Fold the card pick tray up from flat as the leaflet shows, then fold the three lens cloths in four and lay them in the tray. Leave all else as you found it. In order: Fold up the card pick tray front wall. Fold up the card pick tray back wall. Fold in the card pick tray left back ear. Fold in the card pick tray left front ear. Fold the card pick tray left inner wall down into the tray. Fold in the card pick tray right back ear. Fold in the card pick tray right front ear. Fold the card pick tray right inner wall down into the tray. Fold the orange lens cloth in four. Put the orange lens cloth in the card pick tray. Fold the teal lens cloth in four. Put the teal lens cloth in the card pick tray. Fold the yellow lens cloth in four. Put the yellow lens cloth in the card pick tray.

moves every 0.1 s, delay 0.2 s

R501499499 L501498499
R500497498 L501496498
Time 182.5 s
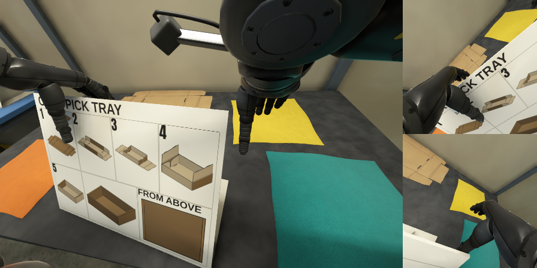C543 R517548305500600500539500592096t515488623i521606624m504606625r487607622l472604602e583509257 L434543315500600500461500408096t515512623i521394624m504394625r487393622l472396602e366534260 E523530

R500491497e498495499 L500492498e499494498
R499484497501500500500e497488497 L500485497501500500500e498487496
R500478497e497481494 L500478496e497478494
R500474497e496478493 L500474496501500500500e497471493
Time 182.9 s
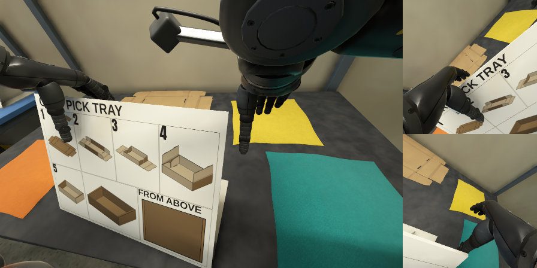C543 R517547305500600500539500592096t515488623i521606624m504606625r487607622l472604602e583510257 L435542315500600500461500408096t515512623i521394624m504394625r487393622l472396602e366535260 E523530

R501470497e496475492 L500470498e498466492
R501472499501500500500e495476492 L501471499e499466493
R501476499e496478493 L501475500e499471494
R501480500e496480494 L501479499e498476495
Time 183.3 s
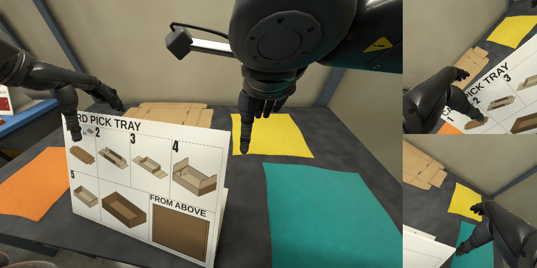C540 R520548311500600500539499592096t515488623i521606624m504606625r487607622l472604602e585513261 L437543321500600501460501408096t515512623i521394624m504394625r487393622l472396602e368535265 E523530

R501480499500500500500e496480495 L501480499e498477496
R501480499e496479495 L501479499e498475495
R501479499e497479495 L501479499e498474495
R501478499e496478494 L501477500e498472495
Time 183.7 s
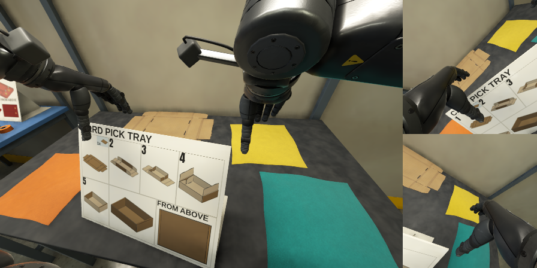C537 R523550317501600501540499592096t515488623i521606624m504606625r487607622l472604602e586514263 L440545327500600501460501408096t515512623i521394624m504394625r487393622l472396602e370534268 E523530

R501478499e496478495 L502477500e498473495
R501479500e496478495 L501478500e499473496
R501478500e497478495 L501478500e499473496
R501477500e496477495 L501476500e499472496
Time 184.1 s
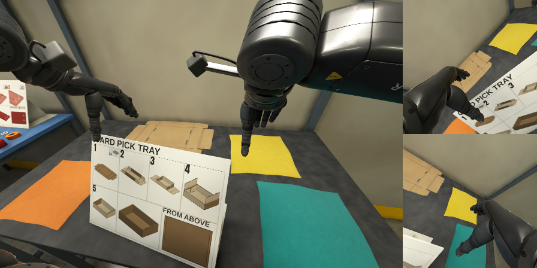C535 R525552322501600501540499592096t515488623i521606624m504606625r487607622l472604602e587516265 L443547332500600501460501408096t515512623i521394624m504394625r487393622l472396602e372533272 E523530

R501477500e496477496 L502476500e499472496
R501478500e497478496 L502477500e499473496
R501478500e497478496 L502477500e499473497
R501478500499500500500e497478497 L501478500e499474497
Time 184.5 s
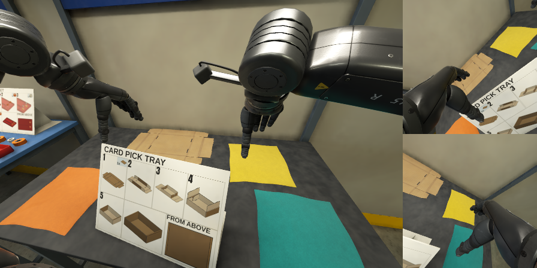C533 R528554326501600501540499592096t515488623i521606624m504606625r487607622l472604602e588518268 L445549337500600501460501408096t515512623i521394624m504394625r487393622l472396602e374531275 E523530

R501477500e497477497 L501477500e499473497
R502477500e498477497 L501477500e500473498
R502481500e499479498 L502479501499500500500e499475500
R502486500500500501500e500483499 L502484501e499481501
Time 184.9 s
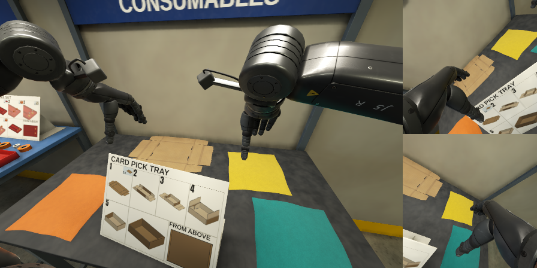C531 R529555330501600500540500592096t515488623i521606624m504606625r487607622l472604602e589520270 L446550341500600501460501409096t515512623i521394624m504394625r487393622l472396602e376531277 E523530

R501491500 L502491501e499489501
R501497500
R501499500
hold
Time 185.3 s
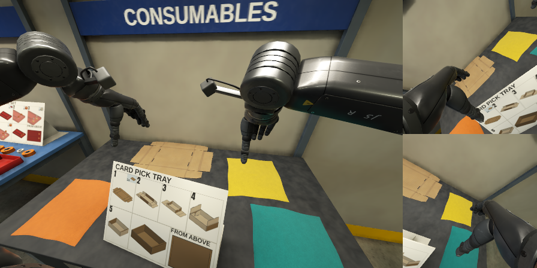C530 R530558332500600500540500592096t515488623i521606624m504606625r487607622l472604602e590520271 L448553343500600500460500409096t515512623i521394624m504394625r487393622l472396602e376530279 E523530

hold
hold
E499501
E489516
E471545
